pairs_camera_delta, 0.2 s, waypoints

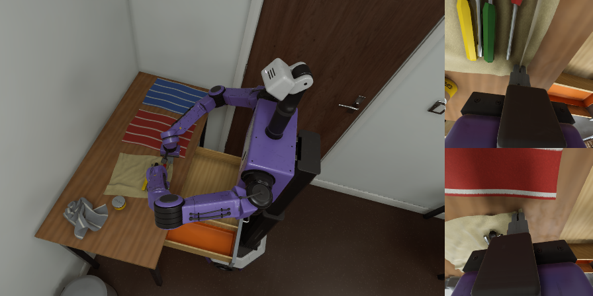R -278 67 1416, -15 56 81, 99 11 10, 2. L -308 233 1297, -14 56 82, 98 18 4, 2. Base. Camera 1365, 14 -56 -82

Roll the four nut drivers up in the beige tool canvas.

R: position x=+0 y=+2 z=+2 rotation rx=+0.1 ry=+0.2 rz=-0.1 grip=-2 | L: position x=-1 y=+2 z=+1 rotation rx=-0.1 ry=+0.1 rz=+0.0 grip=-2 | base forward=+0 left=+0 turn_left=+0.0
